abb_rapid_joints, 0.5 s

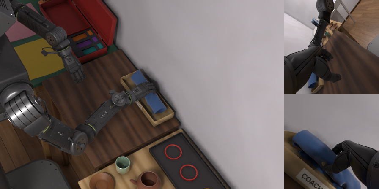R joints 21 5 -32 66 -54 -20 73, 649 -66 852, 63 8 -78, 77 10 63, 39, tips 15 16 105, 17 68 105, 2 66 107, -10 64 102, -23 62 92. L joints 50 61 -80 125 71 -42 -33, 374 117 927, 18 -2 -98, -1 100 -2, 53, tips 13 -6 104, 18 -72 105, 4 -72 105, -10 -72 102, -24 -74 92. Torso joints 812. Base. Camera -61 -1050 2373, 35 51 -79, 85 -52 5
T_ROB_R: MoveAbsJ [21.3,5.1,-31.5,66.4,-54.3,-20.1,73.1], vmax, fine, tool0;
T_ROB_R: g_MoveTo 38.8;
T_ROB_R: Set_thumb [14.8,15.6,105.1];
T_ROB_R: Set_index [16.9,68.4,105.4];
T_ROB_R: Set_middle [2.4,65.6,106.6];
T_ROB_R: Set_ring [-10.4,64.0,102.0];
T_ROB_R: Set_little [-23.4,62.4,91.5];
T_ROB_L: MoveAbsJ [50.3,60.8,-80.1,124.8,70.7,-42.2,-33.3], vmax, fine, tool0;
T_ROB_L: g_MoveTo 53.2;
T_ROB_L: Set_thumb [12.8,-6.2,104.5];
T_ROB_L: Set_index [17.6,-72.0,105.2];
T_ROB_L: Set_middle [3.7,-72.0,104.9];
T_ROB_L: Set_ring [-10.4,-72.5,101.8];
T_ROB_L: Set_little [-23.5,-73.8,92.1];
Set_torso [811.6];
Set_base [0.0,0.0,0.0];

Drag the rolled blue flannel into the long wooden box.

T_ROB_R: MoveAbsJ [28.9,11.1,-43.7,67.9,-19.6,-32.7,54.8], vmax, fine, tool0;
T_ROB_R: g_MoveTo 23.8;
T_ROB_R: Set_thumb [13.2,30.5,102.1];
T_ROB_R: Set_index [17.1,67.4,105.3];
T_ROB_R: Set_middle [3.1,55.6,104.5];
T_ROB_R: Set_ring [-10.3,62.0,101.4];
T_ROB_R: Set_little [-23.4,63.1,91.5];
T_ROB_L: g_MoveTo 52.8;
T_ROB_L: Set_thumb [12.2,-6.7,104.6];
T_ROB_L: Set_index [17.6,-71.8,105.0];
T_ROB_L: Set_ring [-10.3,-72.5,101.8];
T_ROB_L: Set_little [-23.4,-73.3,92.1];
Set_base [-0.1,0.0,0.0];
